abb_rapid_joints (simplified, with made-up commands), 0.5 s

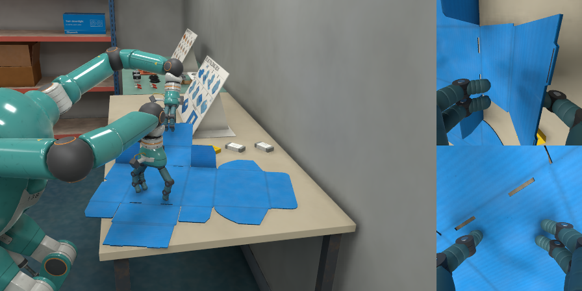R joints 126 56 -76 100 -80 92 102, 516 -81 18, 0 0 -100, -87 49 0, 73, tips 0 -44 145, 12 49 146, -12 43 146. L joints 144 92 -102 101 -51 75 123, 518 248 84, 0 -41 -91, -1 91 -41, 44, tips 0 31 130, 12 -30 131, -12 -30 131. Torso joints 278. Base. Camera 725 -1102 591, -2 93 -38, 100 4 3
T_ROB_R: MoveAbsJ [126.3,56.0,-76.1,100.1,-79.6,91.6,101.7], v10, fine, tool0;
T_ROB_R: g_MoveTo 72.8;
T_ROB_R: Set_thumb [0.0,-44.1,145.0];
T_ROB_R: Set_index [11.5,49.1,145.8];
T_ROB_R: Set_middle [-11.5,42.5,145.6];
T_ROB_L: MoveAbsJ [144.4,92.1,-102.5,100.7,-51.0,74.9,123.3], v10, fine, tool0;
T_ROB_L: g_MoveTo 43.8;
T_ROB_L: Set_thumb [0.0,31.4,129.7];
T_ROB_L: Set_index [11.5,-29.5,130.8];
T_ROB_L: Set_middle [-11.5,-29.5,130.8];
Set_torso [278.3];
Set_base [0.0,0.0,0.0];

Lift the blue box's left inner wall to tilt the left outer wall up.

T_ROB_R: MoveAbsJ [125.6,55.6,-77.0,100.4,-80.9,91.0,102.2], v20, fine, tool0;
T_ROB_R: g_MoveTo 70.3;
T_ROB_R: Set_thumb [0.0,-42.6,145.1];
T_ROB_R: Set_index [11.5,45.6,146.8];
T_ROB_R: Set_middle [-11.5,42.0,146.6];
T_ROB_L: MoveAbsJ [150.6,86.0,-99.9,97.5,-43.8,76.2,129.6], v200, fine, tool0;
T_ROB_L: g_MoveTo 43.3;
T_ROB_L: Set_thumb [0.0,30.1,129.7];
T_ROB_L: Set_index [11.5,-29.6,131.0];
T_ROB_L: Set_middle [-11.5,-29.6,131.0];
Set_torso [277.1];
